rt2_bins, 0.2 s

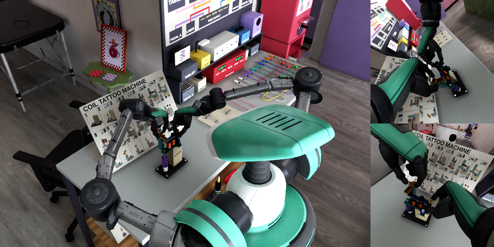R 467 -149 1062, 2 44 -90, 100 4 4, 3, tips 16 33 125, 16 58 126, 7 45 63, -10 43 56, -22 41 51. L 485 -74 1101, 0 -5 -100, -9 99 -5, 10, tips 15 -29 124, 15 -64 125, 6 -44 74, -10 -41 66, -21 -39 59. Base. Camera -223 566 1950, 51 -56 -65, -74 -67 0

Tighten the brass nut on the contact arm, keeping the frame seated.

0 128 128 128 128 128 128 255 128 128 128 128 128 128 128 128 128 128 128 128 128 128 128 128 128 128 128 128 128 241 128 124 128 129 132 128 128 128 128 128 128 128 128 128 128 128 128 128
